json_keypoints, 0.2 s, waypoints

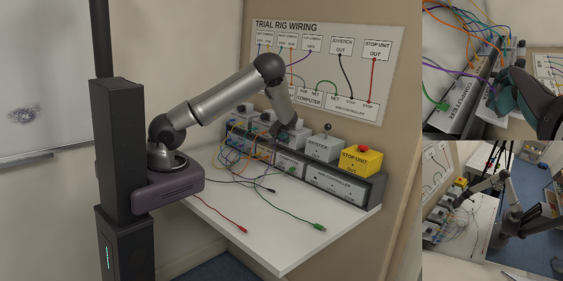R 684 33 160, 69 -3 -72, 4 100 0, 4, tips 19 34 106, 19 61 108, 7 45 62, -10 42 56, -22 42 51. Base. Camera -447 -806 683, 60 71 -36, 77 -64 4
{"arm": {"points": [601.2, 35.9, 247.0, 683.6, 20.6, 160.3, 684.7, 44.9, 160.4], "thumb": [18.7, 33.7, 106.3], "index": [18.5, 61.0, 108.4], "middle": [6.7, 45.0, 62.5], "ring": [-9.8, 42.1, 56.2], "little": [-21.8, 41.7, 50.7]}, "base": [0.0, 0.0, 0.000]}

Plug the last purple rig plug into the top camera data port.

{"arm": {"points": [611.9, 29.5, 247.2, 695.0, 18.3, 160.8, 695.3, 38.3, 160.8], "thumb": [20.7, 55.1, 92.8], "index": [22.9, 38.1, 92.5], "middle": [6.7, 44.3, 62.9], "ring": [-9.9, 42.0, 56.4], "little": [-21.4, 41.7, 50.6]}, "base": [0.1, 0.0, 0.000]}
